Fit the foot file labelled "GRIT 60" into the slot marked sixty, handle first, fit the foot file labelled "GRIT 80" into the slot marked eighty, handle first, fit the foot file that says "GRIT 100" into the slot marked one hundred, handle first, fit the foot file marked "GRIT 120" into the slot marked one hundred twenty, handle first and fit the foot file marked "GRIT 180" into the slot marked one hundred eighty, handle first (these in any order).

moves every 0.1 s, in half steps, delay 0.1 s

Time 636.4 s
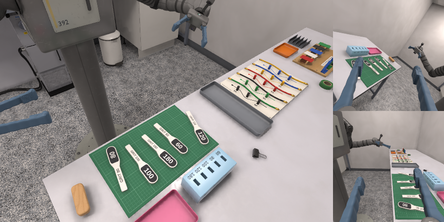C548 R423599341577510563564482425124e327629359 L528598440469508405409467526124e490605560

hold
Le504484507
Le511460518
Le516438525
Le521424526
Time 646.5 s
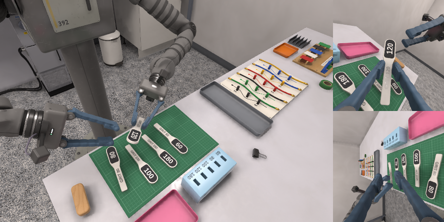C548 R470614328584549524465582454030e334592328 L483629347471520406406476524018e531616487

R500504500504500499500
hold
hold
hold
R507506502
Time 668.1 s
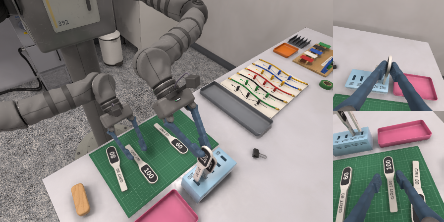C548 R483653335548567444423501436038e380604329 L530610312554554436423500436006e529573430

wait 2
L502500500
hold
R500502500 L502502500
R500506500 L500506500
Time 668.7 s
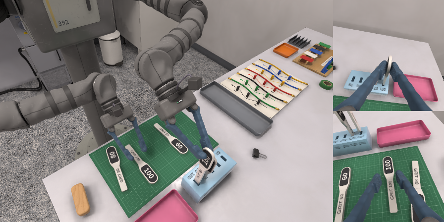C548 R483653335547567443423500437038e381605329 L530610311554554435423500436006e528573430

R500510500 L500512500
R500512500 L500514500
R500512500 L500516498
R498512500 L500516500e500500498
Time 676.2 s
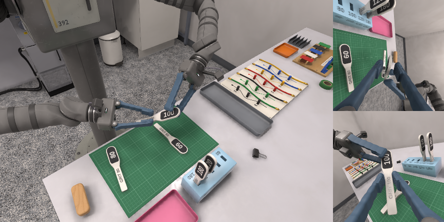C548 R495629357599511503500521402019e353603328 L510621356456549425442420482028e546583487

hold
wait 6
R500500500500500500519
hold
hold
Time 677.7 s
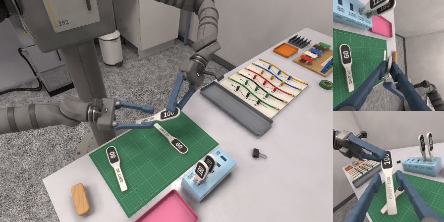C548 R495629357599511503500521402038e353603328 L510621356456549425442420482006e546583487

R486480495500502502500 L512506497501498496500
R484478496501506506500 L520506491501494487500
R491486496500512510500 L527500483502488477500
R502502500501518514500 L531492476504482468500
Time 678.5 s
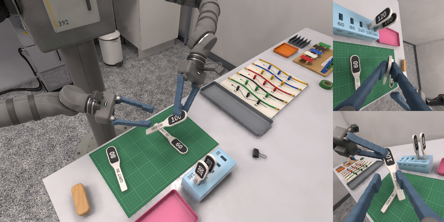C548 R494628356598520492487522403038e358597324 L516620351475559423430434473006e548575483

R525540508500528527500 L538470462505474455500
R525540508500528527500 L538470462505474453500
R525540510500528527500 L538470462505474453500
R525540508502528524500 L536470462505474453500
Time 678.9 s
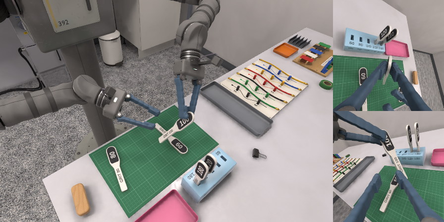C548 R498634358592533478471520406038e370600325 L522616345499564424420454462006e548570475

R525538510502528524500 L536470462505474455500
R523538509502530524500 L536470462505474455500
R523538511502530526500 L536470462505474455500
R523540511502530526500e588534546 L536472462505474455500
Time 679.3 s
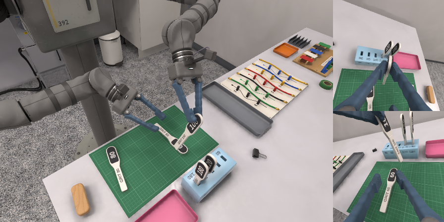C548 R502640359583544465455516412038e383605330 L528612339525564427417475450006e546567463

R523538511502528524500 L537474460504478460500
R523538511502528524500 L542484453504482466500
R523536511500528525500 L548496445502486475500
R523536511500528525500 L555508437
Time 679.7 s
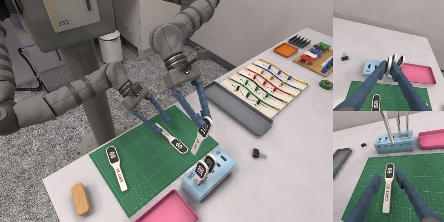C548 R506647360570555454440510421038e396610337 L533608333547557433421494439006e541565451

R519530510501524520500 L551516440
R515524509502518516500 L543516450
R510516506500512510500 L529512466
hold
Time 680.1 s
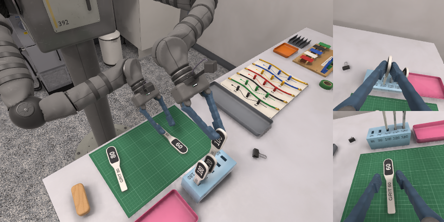C548 R509652362556563446429502429038e406615346 L541609324554555436423500436006e538566443

L506504492
R500500502500502502500
R500500500
hold
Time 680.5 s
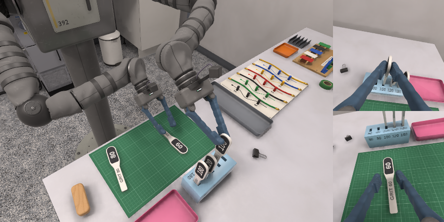C548 R510653362553564444427501431038e408615349 L543610322553554435423499436006e537567442

hold
R500502500 L500504500
R500506500 L500508500502500500500
R500510498 L500512498
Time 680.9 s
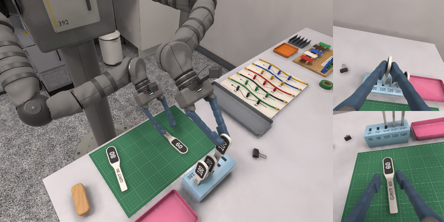C548 R510653362552565444427500432038e409616349 L543610322553554435423499436006e537567442

R500512498 L500514498
R500512498 L500516498
R500512500 L500516500
R500510500 L498514500
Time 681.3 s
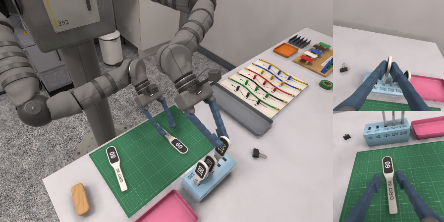C548 R510655362552565444427500432038e408616349 L543613321553555436423500436006e537568441

hold
hold
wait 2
R500508500 L500508500
R500514500498500500500 L500520500
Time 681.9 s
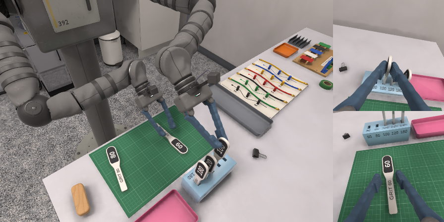C548 R510656362552565444427500432038e408616349 L543614321553555436423500436006e537569441

R500524500 L500538500500500498500
R500530502 L500552500e495522497
R500530502 L500558502
R500526500 L500554502
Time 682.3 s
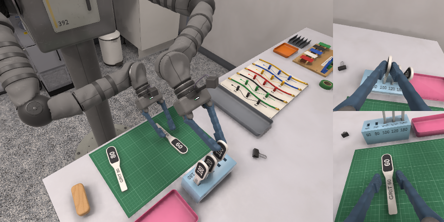C548 R510659362552564444427500432038e408617350 L543619321554555436423500436006e536571441

R500518500 L500540502
R498512500 L500528500
hold
L500506500
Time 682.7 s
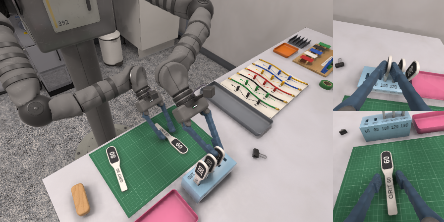C548 R510662362552564444427500432038e408617350 L543626321554554435423501436006e536574441

hold
hold
L500502500
L500504500
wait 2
R500506500500500500490 L500504500500500500510
R500506500500500500490 L500504500500500500509
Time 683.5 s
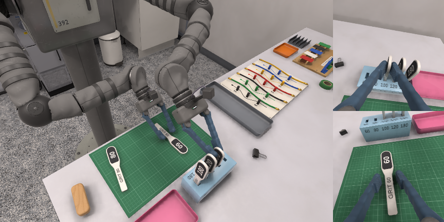C548 R510662362553564444427500432038e408618350 L543626321554554435423501436006e535575441

R500506500500500500490
hold
hold
R498504499500500502470
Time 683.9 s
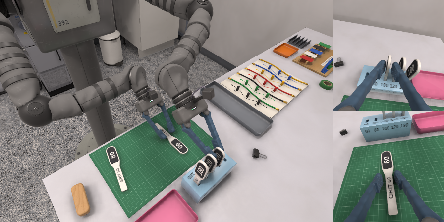C548 R510662362553564444427500432029e408618350 L543627322554554435423501436016e535575441

hold
R500504498
R500502498 L499500502
R500494498 L492492510
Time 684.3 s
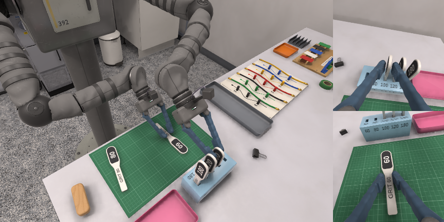C548 R510662362553564444427500432019e408618350 L543627321554554435423501436016e535575441

R500484498500498500500 L481484523
R498466499500496498500 L469472543499502504500
R498450499501494494500 L462466561500504510500
R495448497503488487500 L466470570501508520500
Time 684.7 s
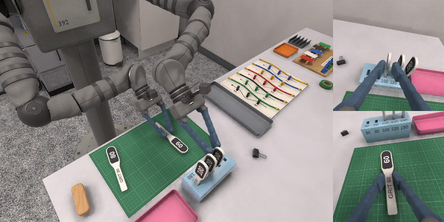C548 R510659362553564444428500431019e408617349 L540625326553554435423500437016e537574443

R495452495504482483500 L477478572501510531500
R492458494505476478500 L486488569501514539500
R492462494506472474500 L494496567501516545500
R490464494505472472500 L496498567500520549500
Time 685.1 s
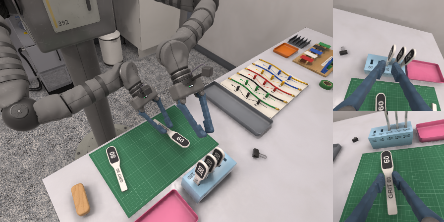C548 R509652362564559451435508425019e402614343 L536621337540562433420488441016e542571454

R491464496507470471500 L497498565500520549500
R491466498507470471500 L497498563500520549500
R492464500507470471500 L494496559500520549500
R494466501507470471500 L489496556498520550500
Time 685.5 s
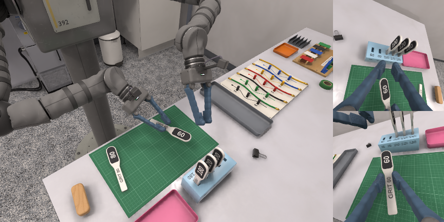C548 R507646361579550464449520416019e391608334 L536622347516570430420468449016e547569471

R497466505507470471500 L486496553498520550500
R501464506507468471500 L483496549498518552500
R502464508505468472500 L481494548500518551500
R502464508505468472500 L481494548500518549500
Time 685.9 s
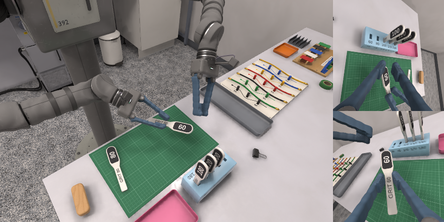C548 R507641361590538479467530410019e381605329 L533621355491571430427447457016e548568483

R500466508505470472500 L481492548500520549500
R500466508507470471500 L480496546499520548500
R500470508506472474500 L482494544499518546500
R499474506505478478500 L484494535497514538500
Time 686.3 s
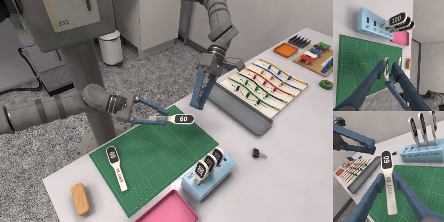C548 R507635363597525495486536408019e373604327 L531621363466565432439430463016e548571490

R499482504504482483500 L488494528499510529500
L494496516498508519500
L496498507
hold
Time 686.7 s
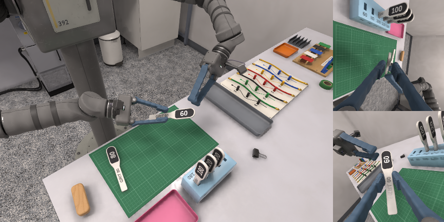C548 R507632363599516505498539408019e367607329 L529620367453558434449421467016e548575492

hold
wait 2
L494506493500500500512
L490512486
L481524474e500504475
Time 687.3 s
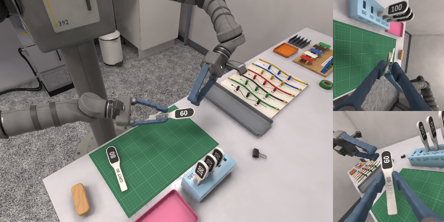C548 R507632363599516505499539408019e367607329 L528620367452558434449420467016e547576492

L475532465500498500500
L475532465
L478526470
L487516481
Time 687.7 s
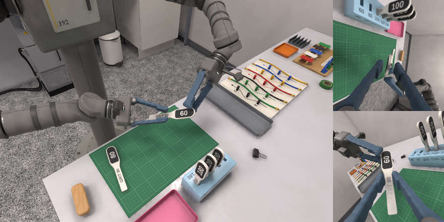C548 R507632363599516505499539408019e367607329 L525624362452558434449420467028e547577488

L493508489
hold
hold
hold
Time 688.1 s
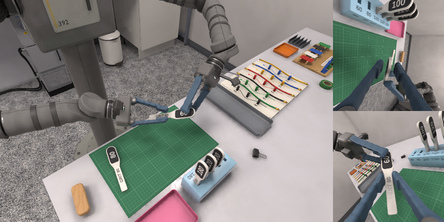C548 R507632363599516505499539408019e367607329 L524626360452558434450420467028e547578485

L500500500500500500472
hold
hold
hold
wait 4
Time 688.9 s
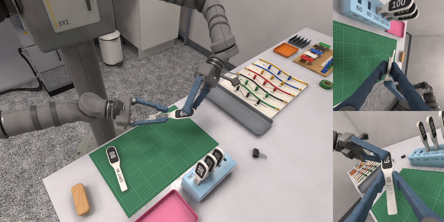C548 R507632363599516505499539408019e367607329 L523626360452558434450420467007e547578486

hold
hold
R500500500500500500519
hold
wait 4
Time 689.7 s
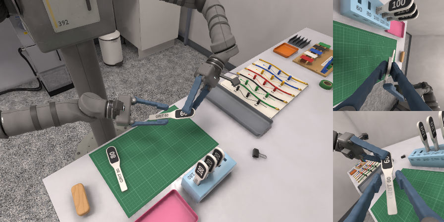C548 R507632363599516505499539408038e367607329 L524626360452558434450420467006e547578486

R496494499 L502502501
R490486494 L505506503500500498500
R480480484499504502500 L513506501501498494500
R469478473499510506500e480454476 L520504497501494485500
R460486463499518513500e479448474 L526496489500490475500
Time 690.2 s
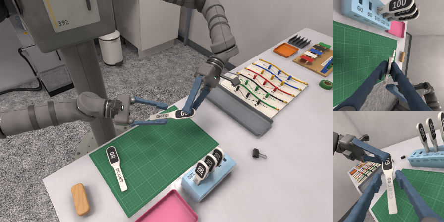C548 R506631362599516505498539408038e366606328 L524627360453558434449421467006e547578486

R456502455500524518500 L531486482499486463500
R455520449499530523500 L531478476502484456500
R454530447498534525500 L533470473501482452500
R454534447498536527500 L534466471500480451500
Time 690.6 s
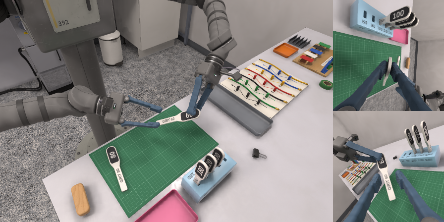C548 R500630356597523494485538409038e363599325 L529626358467565431439430463006e548573486

R454534447498536527500 L536464471500480449500
R454536447499536529500 L536464471500480449500
R454538447499536529500 L536464471500480449500
R454536447498536527500 L536462471498480451500
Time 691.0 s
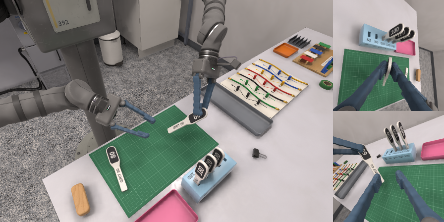C548 R493635348590536476463534413038e362596324 L534621354492571430426448456006e549565482

R452536448498536527500 L536462471498480451500
R453536450498536527500 L536462471498480449500
R453534450498536527500e523506502 L536462471500480449500
R453534450498538527500 L536462471500480449500
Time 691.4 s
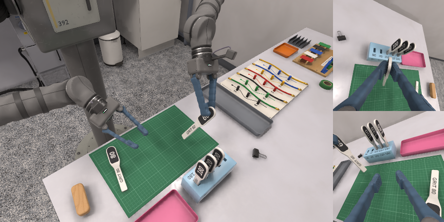C548 R485641340578548460443526422038e363597324 L539615349518569430420469449006e548561475

R452534448498538527500 L536460471500480451500
R450534448498538527500 L537466466499482455500
R450534448498536527500 L543476458499484461500
R453532450498536527500 L549490449499488471500
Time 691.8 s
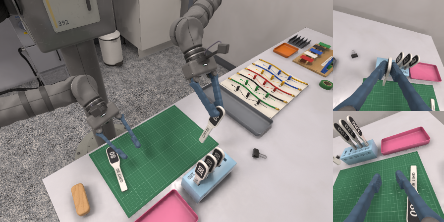C548 R478646332561558446426516435038e367599325 L545609344542561433420490440006e546560466

R454530454498534527500 L555506439e482504443
R459528459499530523500 L553514440500496490500
R468522469498524519500 L545516448
R478514477499518513500 L530512464500500498500
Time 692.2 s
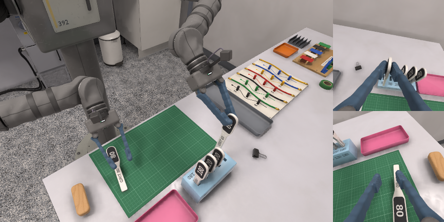C548 R471651324541565436414505449038e371601326 L553609336553555436423500436006e544560456

hold
hold
R498502499 L501500498
hold
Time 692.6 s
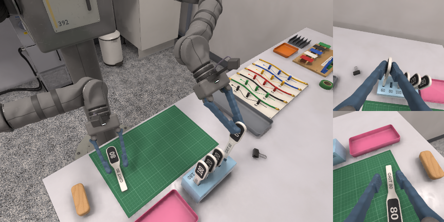C548 R468653322533567433410500456038e372603327 L557611331554554436423500436006e542561453

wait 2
L500500500
R500504500 L500504500
R500508500 L500508498498500500500
R500512500 L500512498
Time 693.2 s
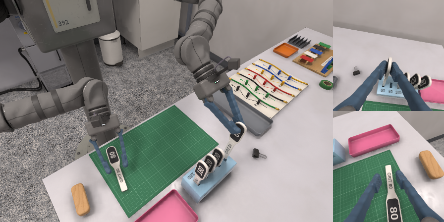C548 R468653322533567433410500456038e372603327 L557611331554554435423500436006e542561453

R500512500 L500514500
R500512500 L500514500
R498512500 L500514500
L500512500
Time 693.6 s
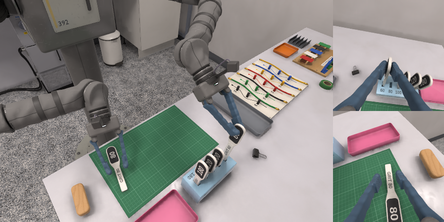C548 R468655322533567433410500456038e372604327 L557613331554554435423499436006e542563453

hold
R500502498
hold
hold
hold
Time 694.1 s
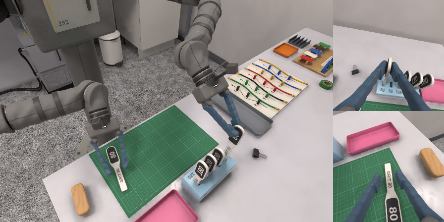C548 R468656321533567433410500456038e372604328 L557614331554554435423500436006e542564453

R500506500 L500508500
R500514500 L500520500
R500524500 L500538500
R502530500 L500552502500502498500
R502528500 L499558502
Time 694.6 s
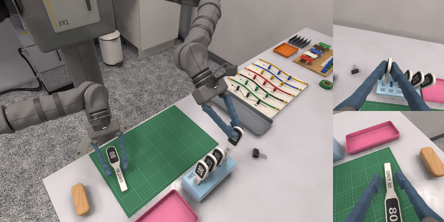C548 R468658321533567433410500456038e372604328 L557616331554554435423500436006e542565453

R502524500 L499554502
R500516500 L498542500
R500512502 L500528500
hold
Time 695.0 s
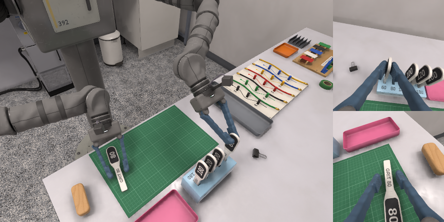C548 R468662321533567433410500456038e372606329 L557625331554553435423500437006e542570452

L500506500
R500504500502500501500
hold
hold
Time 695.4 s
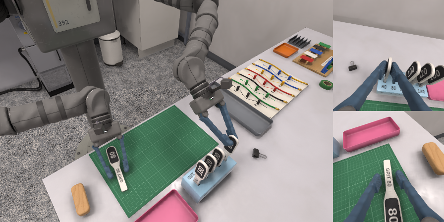C548 R468662321533566433410500456037e372606329 L557626331553553434422500437006e542571452

hold
L500502500
L500504500
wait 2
R500504500500500500490 L500504500500500500521
R500504500500500500490
R500504500500500500490
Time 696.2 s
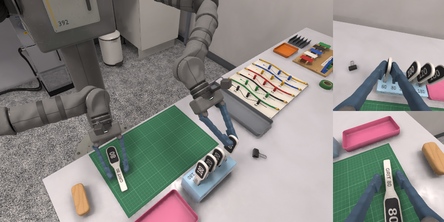C548 R468662321533567433410500456037e372606329 L557626331553553434422500437006e542571452

hold
R500504500500500500471
hold
hold
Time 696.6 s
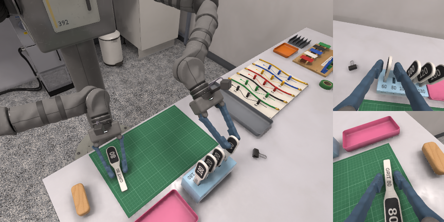C548 R468662321533567433410500456028e372606329 L557627331553553435422500437027e542571452

hold
hold
hold
R500502500 L500498500
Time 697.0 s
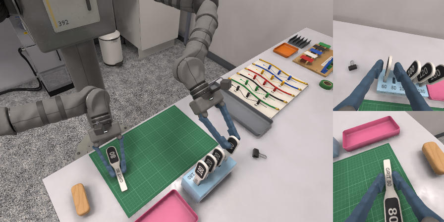C548 R468662321533567433410500456019e372606329 L557627331553553434422500437028e542571452

R500492500 L492492510
R500480500e502488493 L482484521
R500464500 L462474538498498500500
R500456500 L447468552494494501500
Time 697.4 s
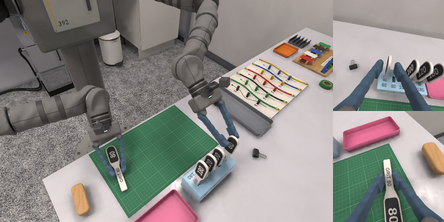C548 R468661321533567433410500456019e372606329 L555626333553553434422500437028e542571453

R500464500 L431474554484488502500
R502476500 L424484550476484504500
R509486496504502499500 L418496543468478504500e494550499
R524488490508504498500 L416502535464474505500
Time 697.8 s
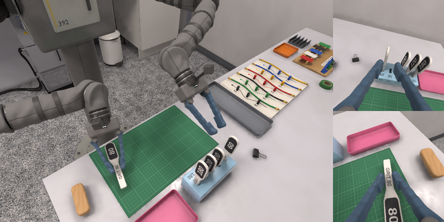C548 R468655321533567433410500456019e372603327 L545622341557549433426494433028e544572458

R550486477517510496500 L415504531462472503500
R576482467527514493500 L415506529460472504500
R599478459535518493500 L415506531458472504500
R613476456541520490500 L415506531458472504500
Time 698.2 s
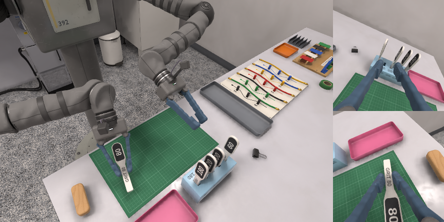C548 R476653318531572438408506461019e377601327 L532623346565537434437478426028e541583455

R617472457543520489500 L413506532458472504500
R615472465542520488500 L415508531460472504500
R600472488544520487500 L414510534460472504500
R586472514544522487500 L415510533459472502500
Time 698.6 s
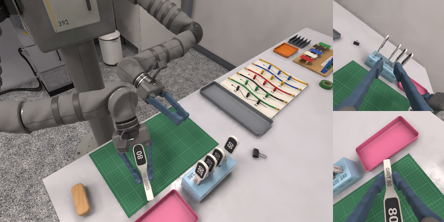C548 R493650311528583453405517475019e391597328 L518623351573525437449459424028e532601451

R567474545544522487500 L417510533459472502500
R556474567542522488500 L421508532462474503500
R547476581543522489500 L434506526469478501500e410582487
R541476585543522489500 L451506520478482501500
